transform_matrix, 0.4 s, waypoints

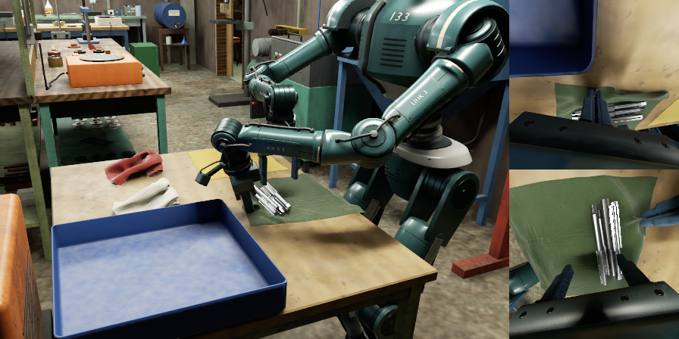R 373 -24 60, -1 -1 -100, 100 4 -1, 80. L 481 32 22, -31 -16 -94, -18 -96 22, 2. Base. Camera 873 958 518, -37 -85 -37, -92 40 2
right matrix: -0.041 0.999 -0.011 0.373 0.999 0.041 -0.007 -0.024 -0.007 -0.011 -1.000 0.060; gripper: 0.080
left matrix: 0.933 -0.178 -0.313 0.481 -0.237 -0.958 -0.161 0.032 -0.271 0.224 -0.936 0.022; gripper: 0.002
base: 0.000 0.000 0.000

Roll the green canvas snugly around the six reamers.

right matrix: 0.024 1.000 -0.005 0.394 1.000 -0.024 0.000 -0.008 0.000 -0.005 -1.000 0.054
left matrix: 0.933 -0.179 -0.313 0.481 -0.237 -0.958 -0.161 0.032 -0.271 0.224 -0.936 0.022; gripper: 0.004
